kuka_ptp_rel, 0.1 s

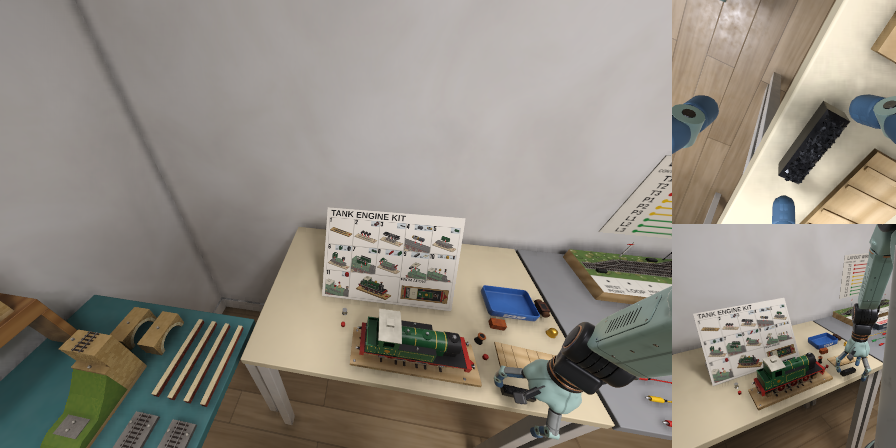R joints 28 24 127 11 21 -35, 312 -185 38, 0 0 -100, 100 -6 0, 96, tips 0 -56 146, 49 28 147, -49 28 146. Torso joints 256. Base. Camera 58 224 716, 77 12 -63, 16 -99 0

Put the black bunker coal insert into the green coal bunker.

PTP_REL {A1 -0.03, A2 0.66, A3 -0.06, A4 0.32, A5 -0.59, A6 -0.30}
GRIP(96.5)
